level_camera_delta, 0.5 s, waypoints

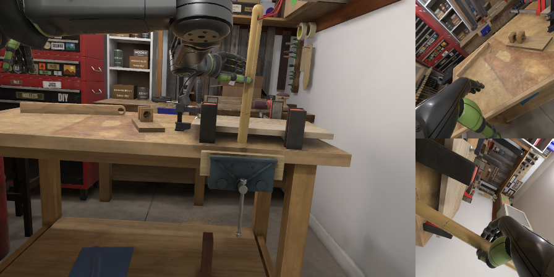R 114 -9 862, 98 18 13, -9 -17 98, 24, tips 15 28 124, 21 67 125, 4 68 125, -12 67 122, -27 65 110. L -565 4 885, 0 100 0, 4 0 -100, 96, tips 15 12 123, 21 -106 124, 4 -106 125, -13 -107 122, -28 -104 102. Camera 1114, 1 20 98, 100 -6 0

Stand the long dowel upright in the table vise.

R501534504497500500485t498524491i500487496m500494498r500496499l500500500 L500500500500500500500
